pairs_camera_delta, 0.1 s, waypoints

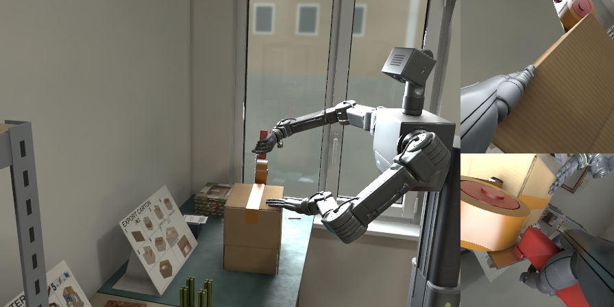R 110 -12 2027, -95 31 0, 14 43 -89, 0, tips 20 28 105, 17 38 99, 8 22 82, 0 17 72, -11 20 69. L 209 250 1741, -42 76 50, 69 62 -36, 25, tips 47 -87 62, 22 -121 81, 4 -129 85, -15 -122 82, -34 -103 72. Base. Camera 1714, 2 -96 -26

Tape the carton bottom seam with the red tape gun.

R: position x=-10 y=+1 z=-41 rotation rx=+0.9 ry=+0.5 rz=-0.7 thumb thumb_x=-12 thumb_y=+12 thumb_z=-4 index index_x=-1 index_y=-9 index_z=-5 middle middle_x=+3 middle_y=-4 middle_z=-10 ring ring_x=+1 ring_y=-2 ring_z=-5 little little_x=+4 little_y=-1 little_z=-4 | L: position x=+0 y=+5 z=+0 rotation rx=-1.0 ry=-0.2 rz=-1.3 grip=-16 thumb thumb_x=-1 thumb_y=+0 thumb_z=+0 index index_x=+1 index_y=+4 index_z=+4 middle middle_x=+0 middle_y=+4 middle_z=+5 ring ring_x=+1 ring_y=+5 ring_z=+5 little little_x=+1 little_y=+4 little_z=+4 | base forward=+0 left=+0 turn_left=+0.0
